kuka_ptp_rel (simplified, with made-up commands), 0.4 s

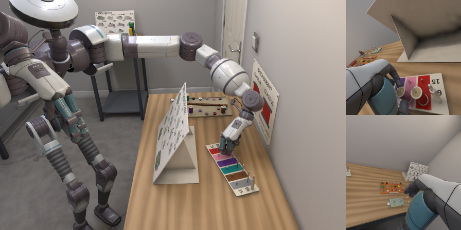R joints 113 60 -45 119 -104 105 -131, 637 -292 1269, 0 0 -100, 100 0 0, 119, tips 21 -14 152, 30 130 154, 6 130 155. L joints 117 50 -109 68 140 -66 -93, 789 336 832, 0 -6 -100, 6 100 -6, 20, tips 25 -30 133, 26 -84 135, 9 -56 79. Torso joints 418. Base. Camera 1231 -547 1643, -56 64 -53, 77 64 -4

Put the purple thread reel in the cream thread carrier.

R: PTP_REL {A1 0.01, A2 0.04, A3 0.03, A4 0.06, A5 0.04, A6 0.01, A7 0.03}
L: PTP_REL {A1 1.28, A2 0.80, A3 0.65, A4 1.16, A5 -0.72, A6 -0.98, A7 1.51}
L: GRIP(18.3)
L: SET_thumb({thumb_x -0.1, thumb_y -1.4, thumb_z 0.6})
L: SET_index({index_x -1.0, index_y -0.3, index_z 0.7})
L: SET_middle({middle_x 0.0, middle_y 0.2, middle_z 10.6})
